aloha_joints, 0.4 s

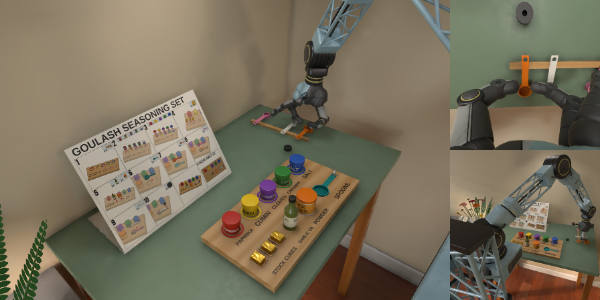R joints 30 55 -4 85 10 36 -44, 726 -407 50, 8 1 -100, 99 7 8, 20, tips 0 -23 158, 30 124 157, 0 20 160, -30 124 157. Torso joints 644. Camera 166 518 686, 60 -55 -58, -70 -72 -5
[0.521, 0.965, -0.070, 1.485, 0.183, 0.636, -0.777, 0.13, 0.000, -0.023, 0.158, 0.030, 0.124, 0.157, 0.000, 0.020, 0.160, -0.030, 0.124, 0.157, 0.644]

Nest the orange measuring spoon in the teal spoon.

[0.535, 0.982, -0.053, 1.469, 0.171, 0.626, -0.819, 0.13, 0.000, -0.023, 0.158, 0.030, 0.123, 0.157, 0.000, 0.021, 0.160, -0.030, 0.124, 0.157, 0.644]
